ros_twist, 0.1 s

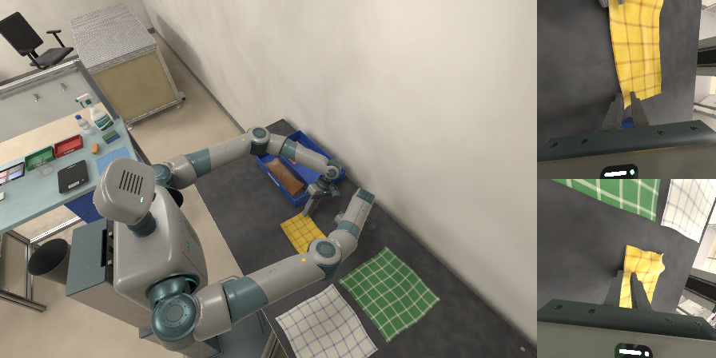R 623 -35 26, -52 -9 -85, -83 -15 53, 18. L 593 149 26, -52 -9 -85, -84 -15 53, 18. Base. Camera 320 -497 1150, 12 63 -77, 93 -35 -13

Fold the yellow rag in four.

right_twist: {linear: {x: 0.009, y: 0.002, z: 0.010}, angular: {x: 0.00, y: 0.00, z: 0.00}}
right_gripper: {position: 0.018}
left_twist: {linear: {x: 0.012, y: -0.002, z: 0.005}, angular: {x: 0.00, y: 0.00, z: 0.00}}
left_gripper: {position: 0.018}
cmd_vel: {linear: {x: 0.000, y: 0.000}, angular: {z: 0.00}}
